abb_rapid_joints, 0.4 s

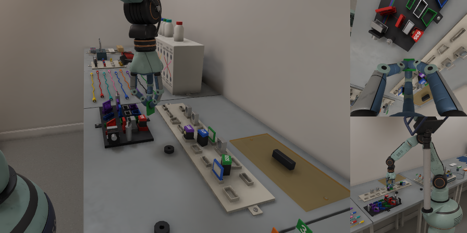R joints -35 15 116 -11 44 38, 343 231 130, 3 -4 -100, 100 8 3, 2, tips 0 -8 145, 6 2 145, -11 6 146. Torso joints 283. Base. Camera 185 -399 393, 32 84 -43, 94 -35 3
MoveAbsJ [-35.4,14.6,115.9,-10.6,43.9,38.3], vmax, fine, tool0;
g_MoveTo 2.0;
Set_thumb [0.0,-7.9,145.0];
Set_index [5.7,1.6,145.3];
Set_middle [-11.4,6.4,146.5];
Set_torso [282.9];
Set_base [0.0,0.0,0.0];

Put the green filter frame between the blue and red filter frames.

MoveAbsJ [-47.6,16.6,114.7,-11.9,43.4,17.2], vmax, fine, tool0;
g_MoveTo 10.6;
Set_thumb [0.0,6.7,135.6];
Set_index [-16.3,-5.4,130.3];
Set_middle [12.6,-9.6,128.5];
